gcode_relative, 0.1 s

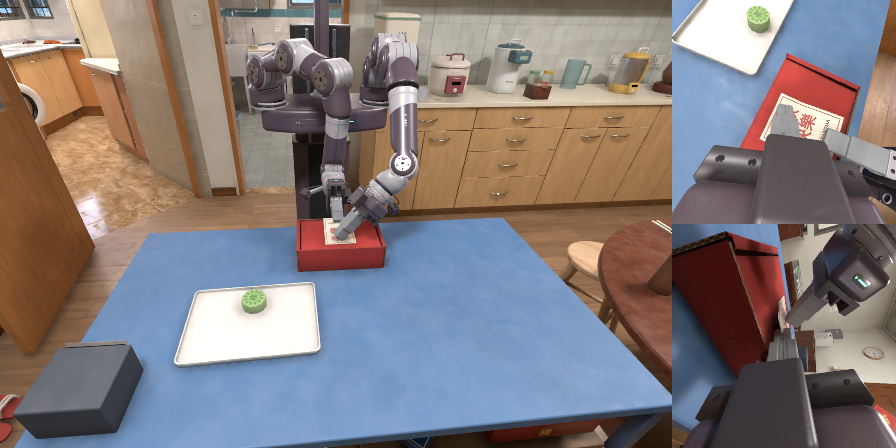R 520 -1 80, 98 -2 -19, 19 0 98, 0. L 594 -4 86, 19 -69 -70, -97 -25 -1, 0. Base. Camera 1270 -96 566, -83 10 -55, 11 99 1

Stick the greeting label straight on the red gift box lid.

T1 G91 G1 X0.1 Y0.0 Z2.4 A0.0 B0.0 C0.0 S13.4
T2 G91 G1 X0.3 Y0.5 Z-2.0 A0.0 B0.0 C0.0 S4.4
